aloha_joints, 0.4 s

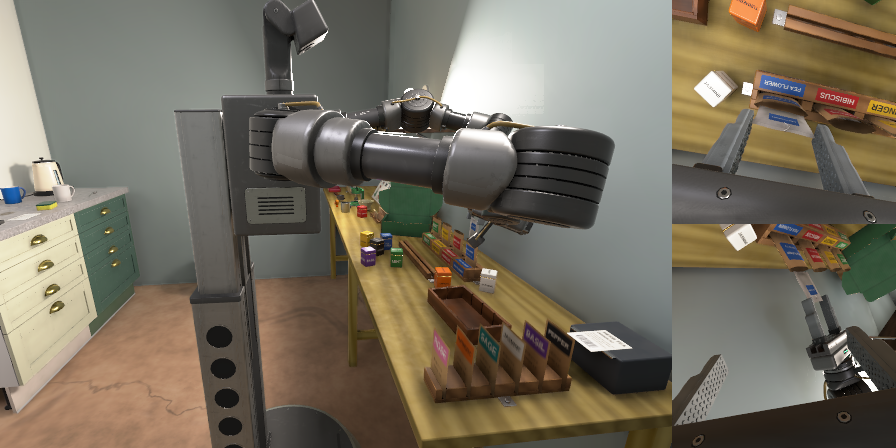R joints 86 41 -104 112 -9 -11 103, 580 -44 250, 43 81 -41, -78 56 29, 110. L joints 104 0 -134 49 -73 46 139, 632 167 198, -18 2 -98, -3 100 3, 56. Torso joints 770. Base. Camera 116 -837 483, 7 96 -28, 100 -7 -1
[1.814, -0.007, -2.345, 0.855, -1.273, 0.802, 2.419, 0.51, 1.498, 0.713, -1.808, 1.950, -0.153, -0.192, 1.801, 1.00, 0.770, 0.000, 0.000, 0.000]

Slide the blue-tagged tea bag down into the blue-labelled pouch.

[1.732, -0.004, -2.331, 0.827, -1.235, 0.741, 2.433, 0.50, 1.497, 0.714, -1.808, 1.951, -0.153, -0.192, 1.801, 1.00, 0.770, 0.000, 0.000, 0.000]
